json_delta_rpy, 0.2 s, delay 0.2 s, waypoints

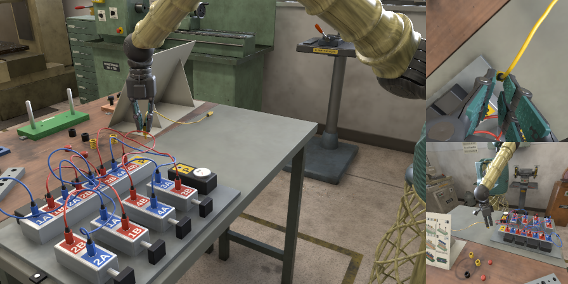R 544 -771 127, 6 6 -100, -80 60 -1, 14. Camera 1036 171 548, -57 -71 -42, -77 63 -1

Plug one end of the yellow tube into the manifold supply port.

{"arm": {"position": {"x": 7.4, "y": 28.2, "z": -2.9}, "rotation": {"roll": -5.6, "pitch": 4.3, "yaw": 15.4}, "grip": 0.07}}
